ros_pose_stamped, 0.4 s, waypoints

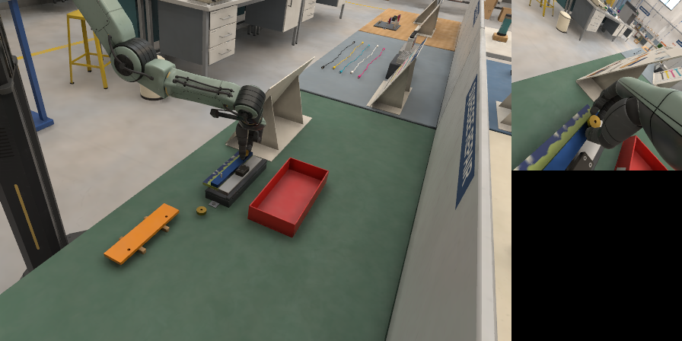R 555 -266 77, -1 0 -100, 57 82 0, 28, tips 20 33 149, 30 79 150, 9 79 150, -13 51 67. Base. Camera 118 -1179 712, 39 72 -57, 91 -41 10
pose: {position: {x: 0.5545, y: -0.2664, z: 0.0768}, orientation: {x: -0.296, y: -0.955, z: 0.000, w: 0.004}}
gripper: {position: 0.0275}
thumb: {thumb_x: 0.0204, thumb_y: 0.0325, thumb_z: 0.1486}
index: {index_x: 0.0304, index_y: 0.0791, index_z: 0.1495}
middle: {middle_x: 0.0085, middle_y: 0.0792, middle_z: 0.1496}
ring: {ring_x: -0.0134, ring_y: 0.0507, ring_z: 0.0673}
base: {forward: 0.0000, left: 0.0000, turn_left: 0.000}

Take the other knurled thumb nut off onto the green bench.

pose: {position: {x: 0.5542, y: -0.2654, z: 0.0765}, orientation: {x: -0.585, y: -0.811, z: 0.000, w: 0.002}}
gripper: {position: 0.0301}
thumb: {thumb_x: 0.0195, thumb_y: 0.0312, thumb_z: 0.1483}
index: {index_x: 0.0304, index_y: 0.0795, index_z: 0.1495}
middle: {middle_x: 0.0085, middle_y: 0.0808, middle_z: 0.1496}
ring: {ring_x: -0.0133, ring_y: 0.0477, ring_z: 0.0765}
base: {forward: 0.0001, left: 0.0000, turn_left: 0.000}
